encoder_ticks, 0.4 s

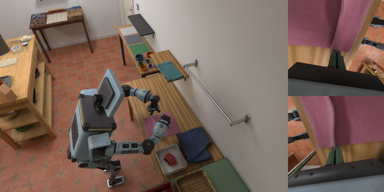R joints 105 19 -81 65 86 -97 -45, 578 -135 837, -22 2 -98, 98 0 -22, 3. L joints 107 14 -84 61 88 -97 -43, 576 103 835, -23 1 -97, -97 -1 23, 2. Torso joints 390. Base. Camera 190 -980 2349, 20 65 -73, 94 -33 -4
3245,2267,1127,2785,3030,943,1541,3,3262,2207,1092,2738,3052,946,1560,2,390,0,0,2048

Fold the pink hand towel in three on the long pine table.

3256,2339,1151,2964,3035,928,1644,1,3278,2279,1113,2926,3050,934,1675,0,390,0,0,2048
